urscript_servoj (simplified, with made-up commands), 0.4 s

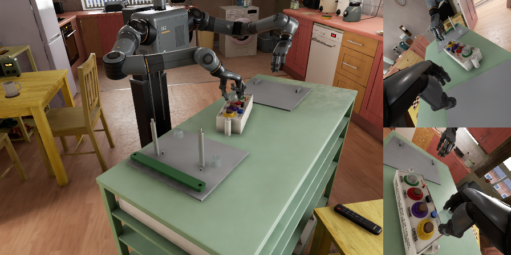R joints 43 67 -47 119 72 -50 0, 569 -122 1029, 12 3 -99, 55 83 9, 37, tips 17 19 124, 26 72 125, 6 73 125, -13 41 59. L joints 42 59 -24 90 99 -85 -52, 595 265 1050, 0 0 -100, -17 98 0, 43, tips 16 -17 124, 26 -76 125, 6 -76 124, -13 -40 66. Torso joints 722. Base. Camera 1159 -1085 1512, -57 66 -49, 77 63 -5
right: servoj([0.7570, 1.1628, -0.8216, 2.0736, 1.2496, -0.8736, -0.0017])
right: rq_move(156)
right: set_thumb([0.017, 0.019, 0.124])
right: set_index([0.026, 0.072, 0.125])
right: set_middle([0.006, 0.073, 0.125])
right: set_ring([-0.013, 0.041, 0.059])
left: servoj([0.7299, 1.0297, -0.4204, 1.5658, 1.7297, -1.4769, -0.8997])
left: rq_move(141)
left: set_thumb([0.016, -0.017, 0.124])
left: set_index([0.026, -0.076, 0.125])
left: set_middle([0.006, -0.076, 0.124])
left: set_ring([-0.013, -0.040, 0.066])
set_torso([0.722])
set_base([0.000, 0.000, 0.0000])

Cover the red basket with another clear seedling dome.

right: servoj([0.7517, 1.0209, -0.9312, 2.1901, 0.9332, -0.8863, 0.2191])
right: rq_move(195)
right: set_thumb([0.018, 0.026, 0.123])
right: set_index([0.026, 0.069, 0.124])
right: set_middle([0.006, 0.069, 0.124])
right: set_ring([-0.013, 0.041, 0.058])
left: servoj([0.7291, 1.0298, -0.4205, 1.5665, 1.7293, -1.4760, -0.8998])
left: rq_move(140)
left: set_index([0.027, -0.076, 0.125])
set_base([0.000, 0.000, 0.0004])
